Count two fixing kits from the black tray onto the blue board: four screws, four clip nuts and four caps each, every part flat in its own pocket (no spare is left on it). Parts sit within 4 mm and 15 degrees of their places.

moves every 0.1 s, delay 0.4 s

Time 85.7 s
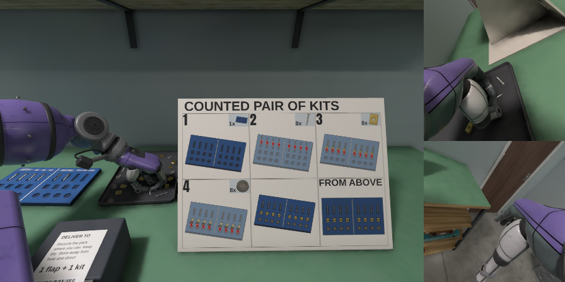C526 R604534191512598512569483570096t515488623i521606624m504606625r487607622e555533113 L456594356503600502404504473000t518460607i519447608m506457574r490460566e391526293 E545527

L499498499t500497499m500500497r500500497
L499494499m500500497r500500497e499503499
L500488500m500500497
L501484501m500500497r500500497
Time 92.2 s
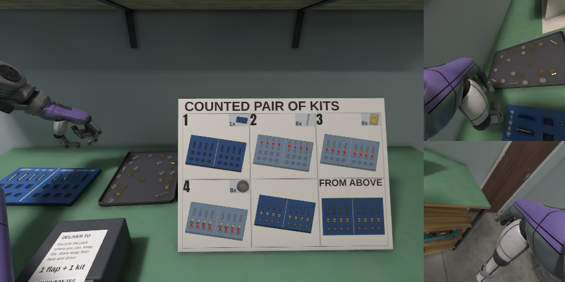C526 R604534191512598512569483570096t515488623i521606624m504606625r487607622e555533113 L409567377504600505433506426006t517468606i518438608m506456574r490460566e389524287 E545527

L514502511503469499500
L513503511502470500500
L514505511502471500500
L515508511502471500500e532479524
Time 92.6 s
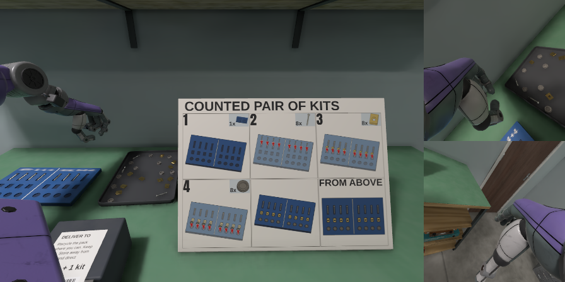C526 R604534191512598512569483570096t515488623i521606624m504606625r487607622e555533113 L415566383501600510481510402006t517468606i518438608m506456574r490460566e392509284 E545527

L515512512502467500500e521501528
L515517515503462500500
L516527516503461501500
L515534515502465501500e522535545
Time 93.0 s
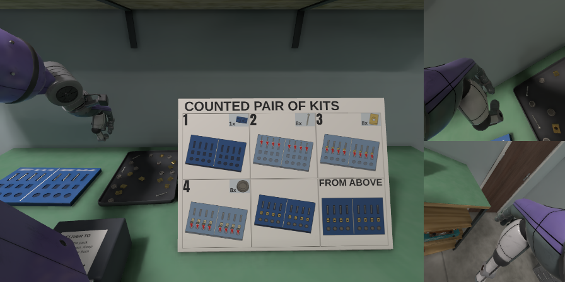C526 R604534191512598512569483570096t515488623i521606624m504606625r487607622e555533113 L421568387497599511518511402006t517468606i518438608m506456574r490460566e407492292 E545527

L509534509502476501500e510537532
L503528503501488501500
L501515500501496500500
hold
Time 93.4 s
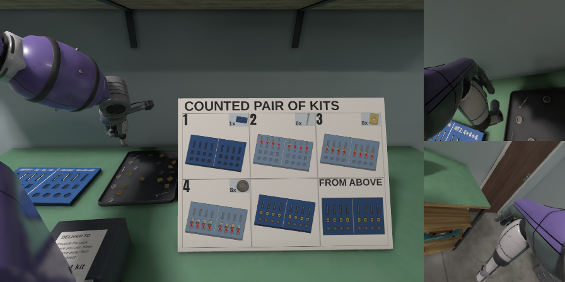C526 R604534191512598512569483570096t515488623i521606624m504606625r487607622e555533113 L428580394489599510569515429006t517468606i518438608m506456574r490460566e416502309 E545527

L501500500
hold
L501501502500498500500
L506507507500491500500t500498499i500503499m500500499r500500499
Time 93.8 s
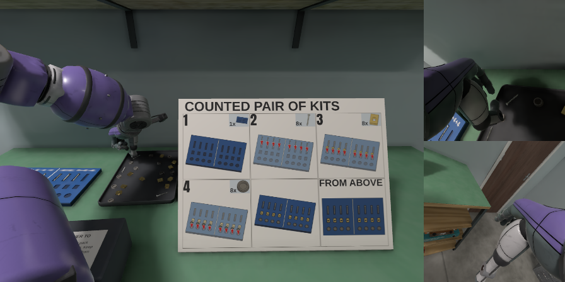C526 R604534191512598512569483570096t515488623i521606624m504606625r487607622e555533113 L428586395488599511573516434006t517468606i518438608m506457574r490460566e417509314 E545527

L509514512500484500500t500500501i499500500m500500501r500500501
L509518512499483500500t500498500i500502500m500500499r500500499e528519522
L505515507500491500500t500500501i500500501m500500501r500500501e516514513
L501511502t500499500i500502500e504508504
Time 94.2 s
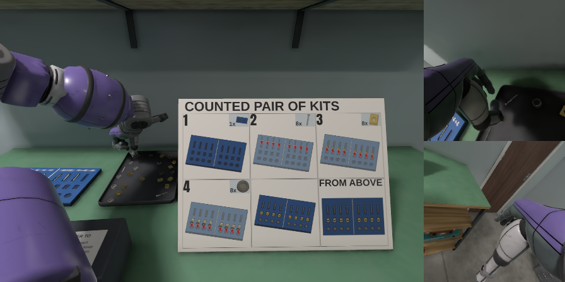C526 R604534191512598512569482570096t515488623i521606624m504606625r487607622e555533113 L429587396488599510577516438005t517468606i518438607m506457574r490460565e419511317 E545527

L500506499i500501500e499506502
L500502499500500500500i500500499e499502500
Lt500501501i500499500
hold
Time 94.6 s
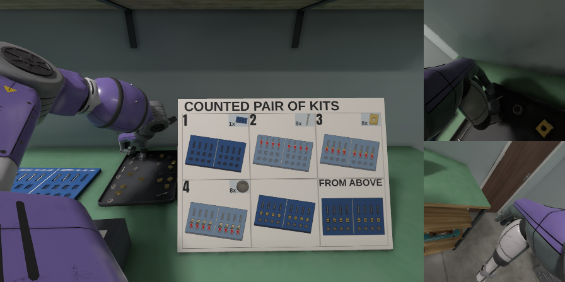C526 R604534191512598512569483570096t515488623i521606624m504606625r487607622e555533113 L431593399486599508586516451003t518467606i518439608m506457574r490460566e427517323 E545527

Lt500497501i501504501
hold
Lt499496500i500505500
Lt500498500i500506499
Lt500498500i500505499
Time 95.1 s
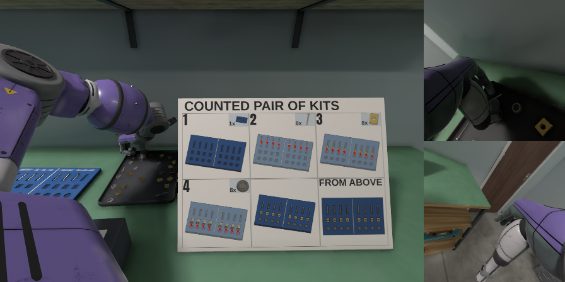C526 R604534191512598512569483570096t515488623i521606624m504606625r487607622e555533113 L431593399486599508586516451003t518466606i518439608m506457574r490460566e427517323 E545527

Li501504499
Lt500498500i500502500
Lt500497500
Lt500499499i500502499m500500499r500500499
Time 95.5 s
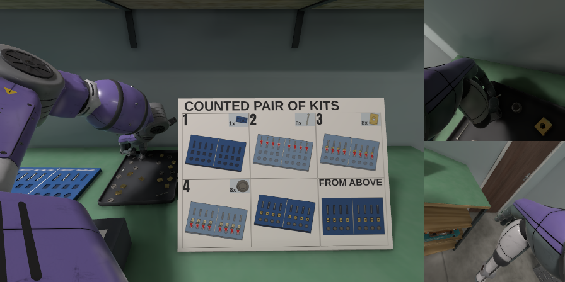C526 R604534191512598512569483570096t515488623i521606624m504606625r487607622e555533113 L431593399486599508586516451000t518462606i519446608m506457574r490460566e427517323 E545527

Lt501498498i501504497m500500497r500500497
L500499501
L500494501t500496499i501504498m500500497r500500497
L500489500t500496499m500500497r500500497
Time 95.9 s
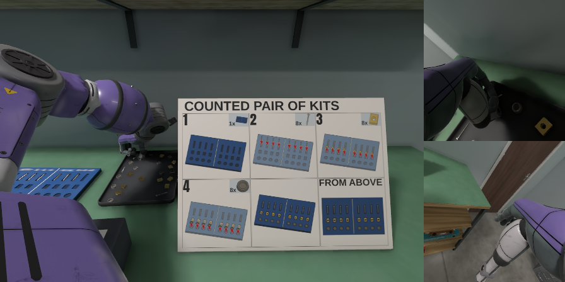C526 R604534191512598512569483570096t515488623i521606624m504606625r487607622e555533113 L431593399486599508586516451000t518461606i519448608m506457574r490460566e427517323 E545527

L500485500m500500497r500500497
L500485500m500500497r500500497
L501491500
Lm500500497r500499498
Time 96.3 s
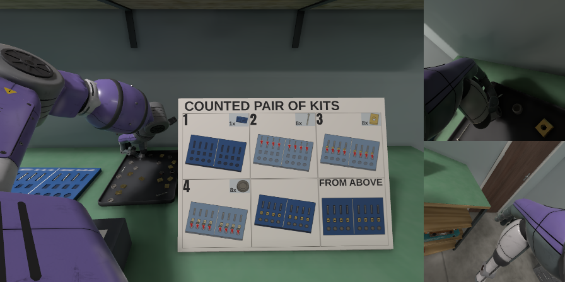C526 R604534191512598512569483570096t515488623i521606624m504606625r487607622e555533113 L431592399486599507586516451000t518461606i519448608m507457571r490460563e426516322 E545527

L500500500
hold
L498498499500502500500m500499499r500499499
L496494496500509500500
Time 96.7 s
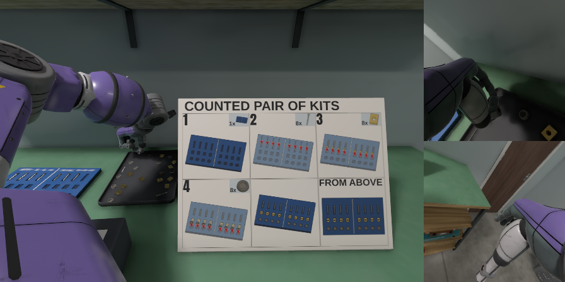C526 R604534191512598512569483570096t515488623i521606624m504606625r487607622e555533113 L432587399486599508586516451000t518461606i519448608m507456567r490460559e425515321 E545527

L494492493500517499500e469499482
L494494491500523499500e470490477
L493496489500525500500e476481475
L491496488500527500500e480476473
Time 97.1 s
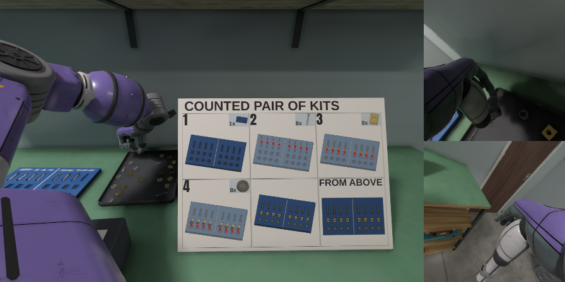C526 R604534191512598512569483570096t515488623i521606624m504606625r487607622e555533113 L431586399486599508584516448000t518461606i519448608m507456565r490458558e422515319 E545527

L487497486500532500500e482471468
L485498484500536500500e485472467
L484498482500539500500e488475468
L485499482500539499500e499475477
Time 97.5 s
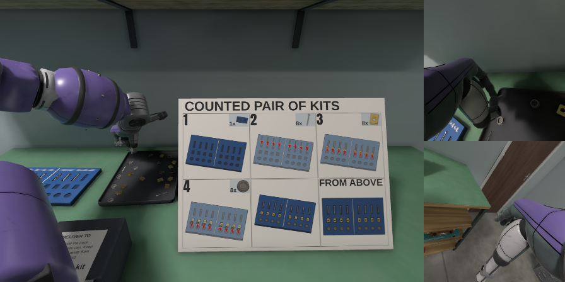C526 R604534191512598512569483570096t515488623i521606624m504606625r487607622e555533113 L428584395490599512561515423000t518461606i520448608m507456565r490458558e410508309 E545527

L486499484500537499500
L486497487500535500500
L487497487500536500500
L487499485500539500500
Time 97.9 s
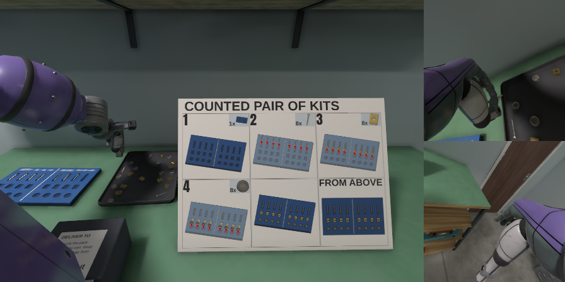C526 R604534191512598512569483570096t515488623i521606624m504606625r487607622e555533113 L422583387499599516505516401000t518461606i520448608m507456565r490458558e406497296 E545527

L486502484500540500500
L486503484499539500500
L486503485499539500500
L486503485499540500500
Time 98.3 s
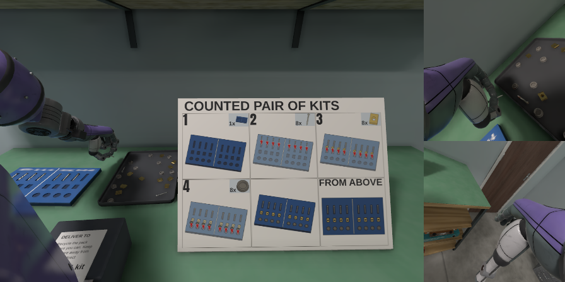C526 R604534191512598512569483570096t515488623i521606624m504606625r487607622e555533113 L417582381506599515459516410000t518461606i520448608m507456565r490458558e414492300 E545527

L486504485499540500500
L487506486499539500500
L490507489500530500500
L492508493500520500500
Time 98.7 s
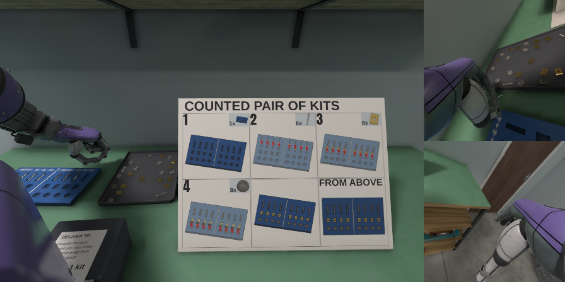C526 R604534191512598512569483570096t515488623i521606624m504606625r487607622e555533113 L411583373514599508412516455000t518460606i520448608m507456565r490458558e410504305 E545527

L496505496499511500500
hold
hold
hold
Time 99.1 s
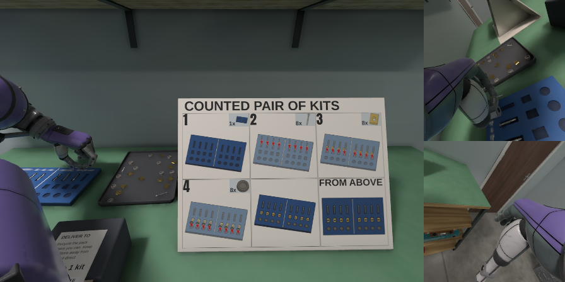C526 R604534191512598512569483570096t515488623i521606624m504606625r487607622e555533113 L407584368516599501401516496000t518460606i520448608m507456565r490458558e408520311 E545527

L500507502501499501500
L500514504
L500513503
L500508501
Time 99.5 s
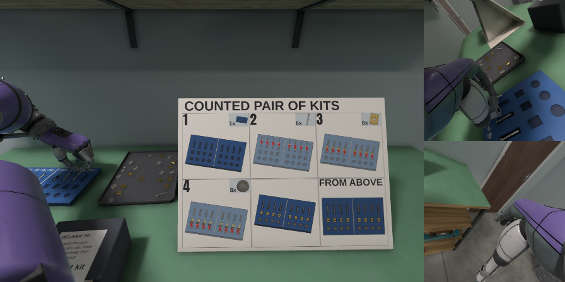C526 R604534191512598512569483570096t515488623i521606624m504606625r487607622e555533113 L406585367516599499401516502000t518460606i519448608m507456565r490458558e408522312 E545527

L500504500
hold
hold
hold
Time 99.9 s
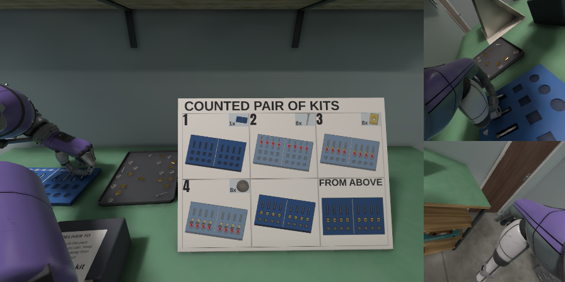C526 R604534191512598512569483570096t515488623i521606624m504606625r487607622e555533113 L406590368515599500401515501000t518460606i519448608m507456565r490458558e408525312 E545527

Lt500499499i500502498
Lt501500500i500501500
L500499500t500501500i500499500
L500498500t500502500i500498500
L500495500t500503500i500497500
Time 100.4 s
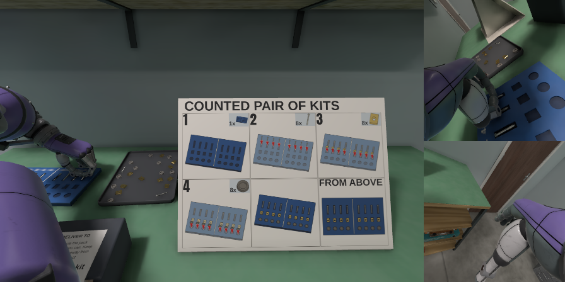C526 R604534191512598512569483570096t515488623i521606624m504606625r487607622e555533113 L406591368515599500401515501000t518460606i519448608m507456565r490458558e408525312 E545527

L502492500500499500500t500506500i499492500m500501503r500501502
L507489499500495501500t499511501i498488500m500501505r500501505
L513488498500489502500m500501507r500501506
L520490495500481502500t500505500i499494500m500500506r500501505
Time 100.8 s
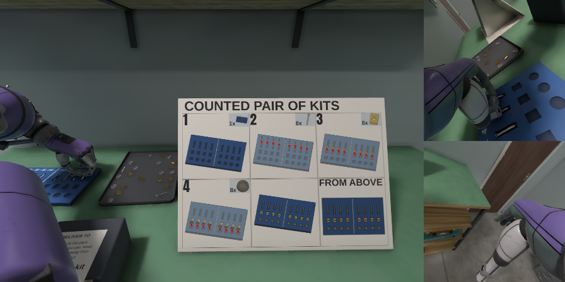C526 R604534191512598512569483570096t515488623i521606624m504606625r487607622e555533113 L406590368515599500401515501000t518462606i519446608m507456565r490458558e408524312 E545527

L526493493499474503500r500501504
L530495492499471504500r500500502
L532496492498470503500m500500501e519454480
L533499492498470503500
